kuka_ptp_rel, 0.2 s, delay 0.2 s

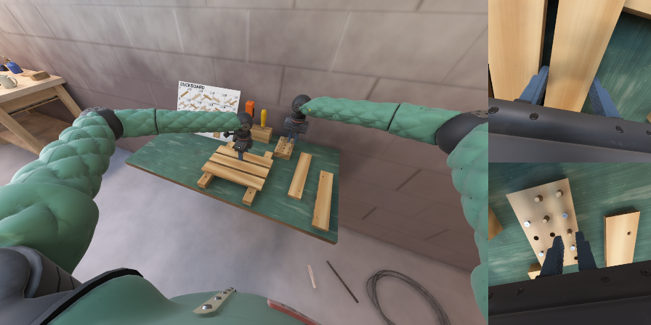R joints 88 30 -101 82 -91 77 -115, 894 -114 79, 0 0 -100, -21 -98 0, 19. L joints 79 40 -95 103 78 -80 142, 762 134 41, 1 0 -100, 98 -22 1, 57. Torso joints 679. Base. Head 11 45. Camera 144 15 640, 68 13 -72, 18 -98 0

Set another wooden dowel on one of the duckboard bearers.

R: PTP_REL {A1 -0.64, A2 -0.12, A3 -0.18, A4 -0.24, A5 -0.49, A6 -0.59, A7 0.02}
L: PTP_REL {A1 0.11, A2 0.09, A3 0.09, A4 0.14, A5 0.06, A6 -0.12, A7 0.02}
L: GRIP(72.3)
